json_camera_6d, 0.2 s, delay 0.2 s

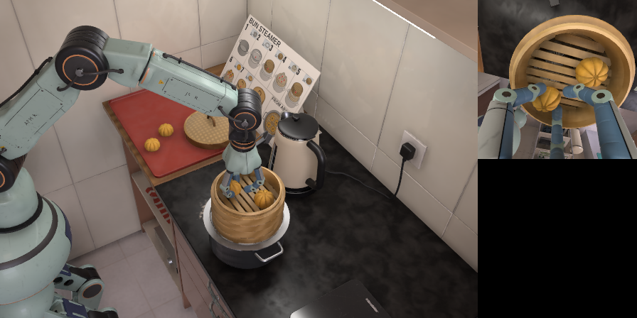R 2 71 1281, -5 71 70, 28 68 -67, 34, tips 0 -29 146, 16 9 143, -25 13 146. Base. Camera 1159, 0 -71 -70
{"arm": {"position": [0.002, 0.071, 1.281], "rotation": [0.960, -0.163, 0.228, 0.276, 0.685, -0.674], "gripper": 0.034, "thumb": [0.000, -0.029, 0.146], "index": [0.016, 0.009, 0.143], "middle": [-0.025, 0.013, 0.146]}, "base": [0.000, 0.000, 0.000]}

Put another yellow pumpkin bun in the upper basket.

{"arm": {"position": [0.002, 0.082, 1.292], "rotation": [0.960, -0.164, 0.226, 0.276, 0.685, -0.675], "gripper": 0.019, "thumb": [0.000, -0.021, 0.143], "index": [0.015, 0.009, 0.143], "middle": [-0.019, 0.005, 0.143]}, "base": [0.000, 0.000, 0.000]}
